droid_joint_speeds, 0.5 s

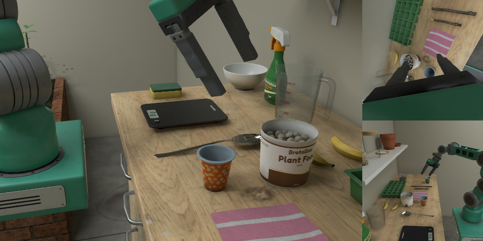R joints 56 -28 30 93 -39 55 -139, 412 -269 1178, 50 -10 -86, -75 -54 -38, 81. Torso joints 517. Camera 201 -785 1334, 23 89 -40, 97 -25 0

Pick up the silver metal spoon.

[-0.91, 0.05, 0.08, 0.17, 0.77, -0.11, 1.65, 0.42, 0.000]
